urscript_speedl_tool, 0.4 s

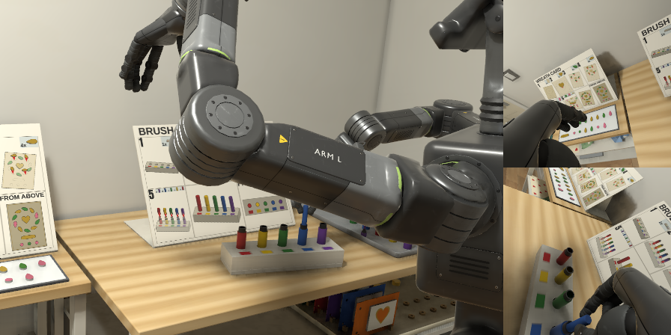R 157 413 1269, -4 100 0, -99 -4 11, 1, tips 15 36 124, 16 57 125, 7 45 63, -10 42 56, -22 42 51. L -133 126 976, 0 100 0, 81 0 -58, 96, tips 15 12 123, 21 -106 124, 4 -106 125, -13 -107 122, -28 -104 102. Base. Camera 543, 2 25 97, 100 -8 0

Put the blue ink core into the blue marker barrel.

speedl(in_tool([0.000, -0.001, 0.021, 0.00, 0.00, 0.00]), a=5) # right
rq_move(254) # right
set_thumb([0.000, 0.000, 0.000]) # right
set_index([0.000, 0.000, 0.000]) # right
set_middle([0.000, 0.000, 0.000]) # right
set_ring([0.000, 0.000, 0.000]) # right
set_little([0.000, 0.000, 0.000]) # right
speedl(in_tool([0.000, 0.000, 0.000, 0.00, 0.00, 0.00]), a=5) # left
rq_move(0) # left
set_thumb([0.000, 0.000, 0.000]) # left
set_index([0.000, 0.000, 0.000]) # left
set_middle([0.000, 0.000, 0.000]) # left
set_ring([0.000, 0.000, 0.000]) # left
set_little([0.000, 0.000, 0.000]) # left
set_base([0.000, 0.000, 0.000])
